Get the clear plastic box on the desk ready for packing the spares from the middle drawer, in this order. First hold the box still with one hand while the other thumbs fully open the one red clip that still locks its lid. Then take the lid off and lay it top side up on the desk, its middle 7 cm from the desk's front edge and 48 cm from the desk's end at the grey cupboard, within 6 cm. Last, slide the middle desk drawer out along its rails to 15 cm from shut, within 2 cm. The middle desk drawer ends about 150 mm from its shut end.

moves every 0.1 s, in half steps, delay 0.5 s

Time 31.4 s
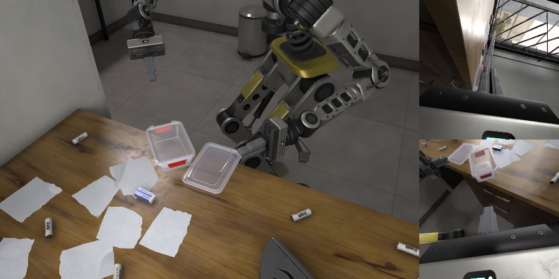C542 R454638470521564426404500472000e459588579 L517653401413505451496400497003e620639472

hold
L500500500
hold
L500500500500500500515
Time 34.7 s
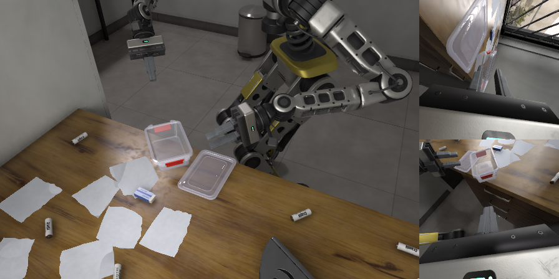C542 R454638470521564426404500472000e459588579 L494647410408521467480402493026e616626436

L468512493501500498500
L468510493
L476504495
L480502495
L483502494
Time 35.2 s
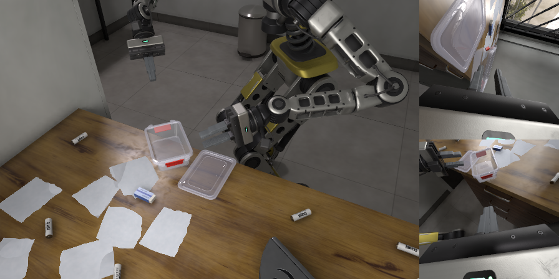C542 R454638470521564426404500472000e459588579 L492648410408521468481402493026e614627434

L489500495
hold
hold
L502500501500500500475
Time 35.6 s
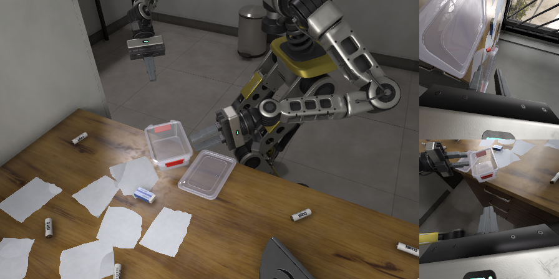C542 R454638470521564426404500472000e459588579 L486649408408521468480402493026e608629430

hold
L500500500
hold
hold
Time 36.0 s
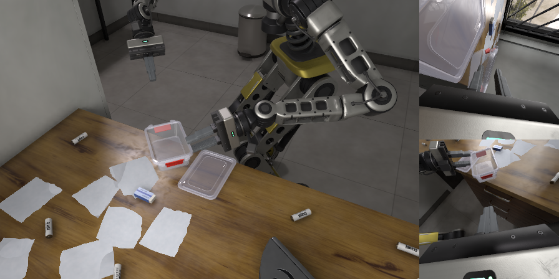C542 R454638470521564426404500472000e459588579 L484649407408522468480402493026e607629429

hold
R500504496498504495500 L500488500498500508500
R503510490497512487510 L500474500496500518500
R507514486496518482507 L504464497494500521500
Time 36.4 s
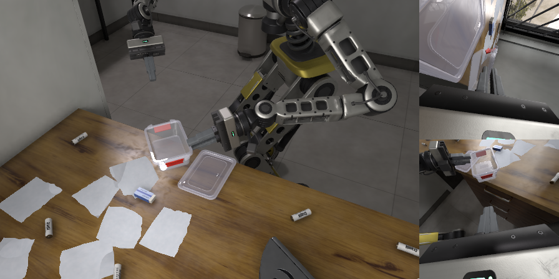C542 R454638470521564426404500472000e459588579 L484649407408521468480402493007e607629430

R508516484493522479508 L507460490491498522500
R506520483492524476500 L520472479494486517500
R507520481493526474503 L530486466497474510500
R507520481493526474500 L540492455498468504500
R507520481492526476503 L547494447499466502500
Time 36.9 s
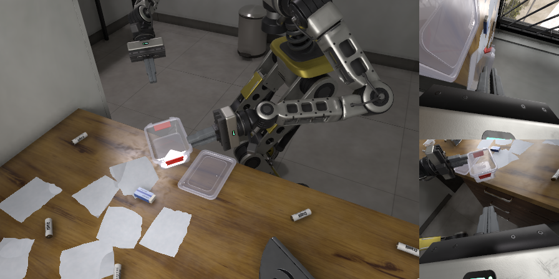C542 R455639468520561423402507480005e459590579 L485644407406510467490401496006e608635436

R506520483492526476500 L549496446499466502500
R506520483493524474500 L548496448499464502500
R506520483493524474500 L547496447499464502500e483524538
R506522483492526476505 L544498448499464502500e478524531
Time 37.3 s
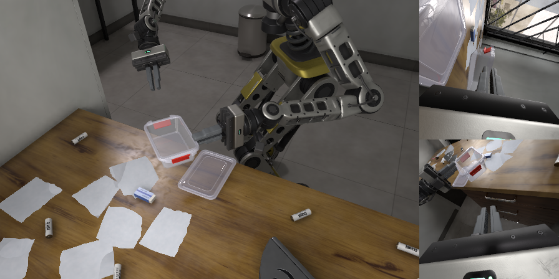C542 R457645464515552416404528500011e459594578 L492640399414502450499400499006e608642448

R506520483492526476500 L540500451500464500500e470526530
R504520482492526476500 L536502455500464500500e463526529
R504520482494526477500 L535502457500466500500e459526524
R506522483495524475504 L533504456502466501500e453526521
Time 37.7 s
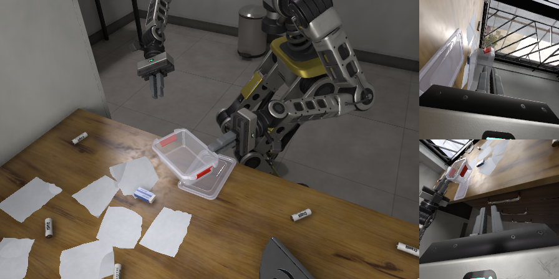C542 R458649460508545411413546516016e460597576 L503639387430500428500400500006e606647458

R505520485493524474500 L533504456502466501500
R505522485493526474503 L532504458501464498500
R504522484492526476500 L531504464501464498500
R506522483492526476500 L527504469502468501500
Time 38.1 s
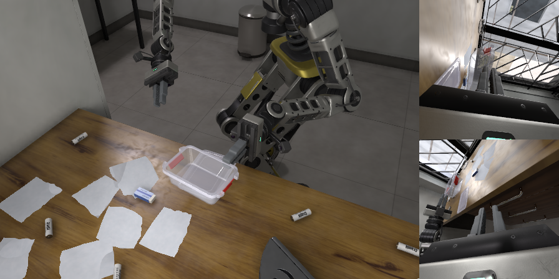C542 R459653456498540408427563529020e460598571 L511640377451501413500400499006e599653463

R505522485493526474500 L519508476505478498500
R505522485495524475504 L513516482513488497500
R505522485494524477500 L507524490517494497500
R505522485492526476503 L502530496519498498500
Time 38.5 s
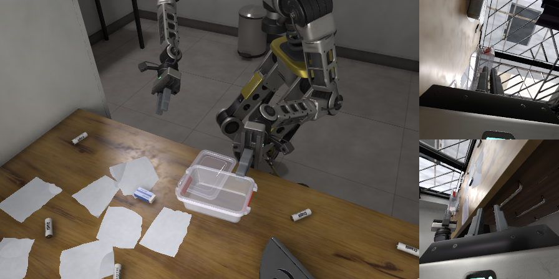C542 R460658452488536407448577537023e462602566 L518641369476502403500400498006e587657467

R505522485493526474500 L500530500517500497500
R504520487494524477500 L500526500517502497500e507496486
R504514491496514487500 L500520500e508496488
L500512500507500499500
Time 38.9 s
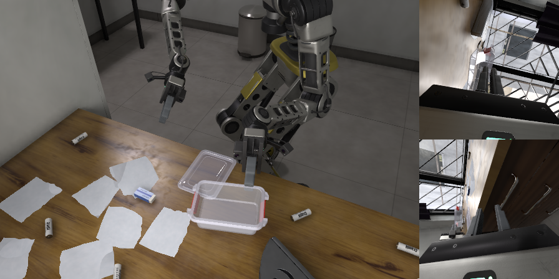C542 R462662449478535409468586540027e465608561 L521644366485510402499401490006e581659465

hold
R500498500500500500500
R501500498499502497503 L500504500503500499516
R501510494496510489500
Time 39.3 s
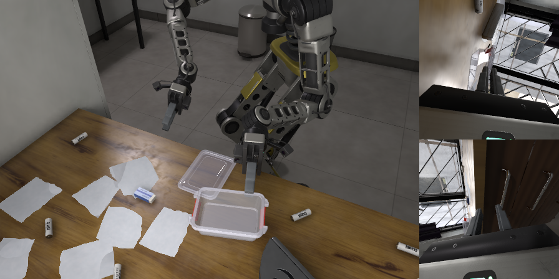C542 R463667446469535412489591540030e468614558 L521649366485520403497402480006e582658464

R504520487494520481500
R507522486494524477500 L500500500
R505520489496522478500 L500500504
R502516492495518484500 L504496520
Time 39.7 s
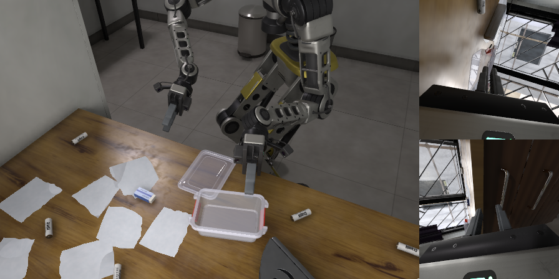C542 R463667446469535412491591539033e468614558 L521649366485521403497402479023e582658463

R504510493496512489503 L507488535
R502504496498506495500 L506470532504500500500
L503452521510500498500
L499426511510500498500e483496458
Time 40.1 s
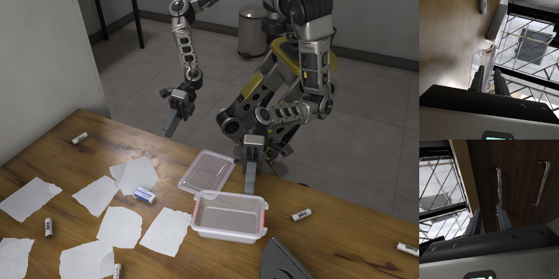C542 R464671444461537416510593536033e473620554 L521649366485522404497402479022e582658464

L496410507510500498505e468494439
L489402508511504496500e451490428
L482402509511506496505e438482422
L478402509510508498500
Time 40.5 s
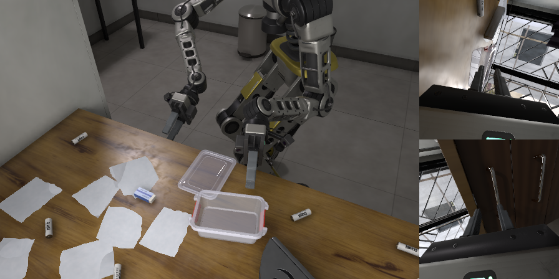C542 R464672443458538417517593533036e475622553 L522641373485526405496404474022e582658465

L475402510509508500505e397472442
L477402511507508499500e368466461
L477404511507508499504e356452470
L476406508505508498500e361436478
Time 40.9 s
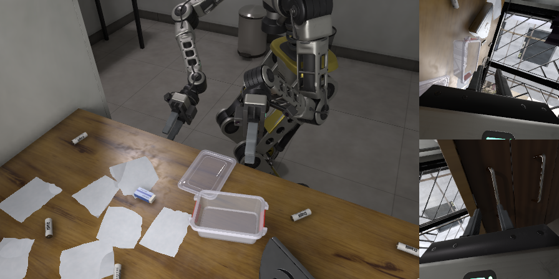C542 R464672443458538417517593533036e475622553 L520622374483533407494406468032e573656450

R500500500 L478410509505508498503e373424486
L482428509505506498500e401430493
L488448505503504499500e434446498
L493472501e468472502
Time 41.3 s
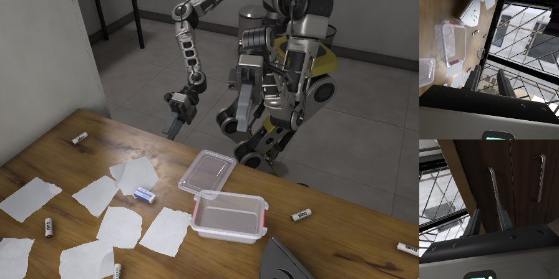C542 R464672443458538417517593534036e474623553 L514601376477539411491408462041e546648440

L497492501500500500500
hold
hold
hold
